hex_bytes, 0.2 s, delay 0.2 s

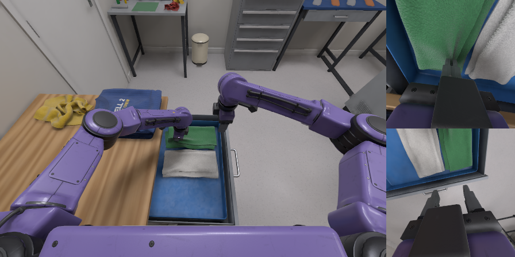R 118 527 386, 0 99 10, 3 -10 99, 60. L -91 743 437, -21 98 6, -3 5 -100, 4. Base. Head 0 56. Camera 1482, 0 83 56, 100 0 0

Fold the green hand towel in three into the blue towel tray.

8008008008008008005D37DD7EC77C800800800FFF800800800800800
